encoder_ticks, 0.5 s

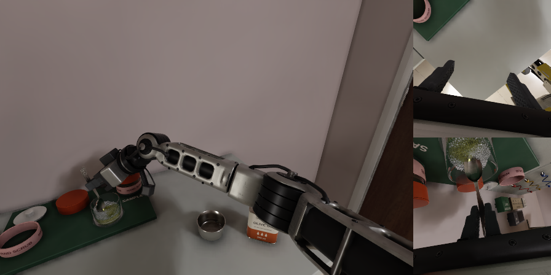R joints 76 3 -68 57 -90 46 153, 608 142 125, 31 78 -55, -93 37 1, 11. L joints 104 71 -78 131 -76 91 22, 343 226 183, 20 -17 -97, -64 -76 0, 94. Torso joints 316. Base. Camera 129 -26 426, 89 -26 -38, -28 -96 0
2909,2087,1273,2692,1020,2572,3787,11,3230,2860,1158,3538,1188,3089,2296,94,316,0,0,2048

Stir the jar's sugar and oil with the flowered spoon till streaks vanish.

2890,2173,1267,2813,1006,2572,3835,0,3229,2861,1158,3538,1188,3089,2296,94,316,0,0,2048
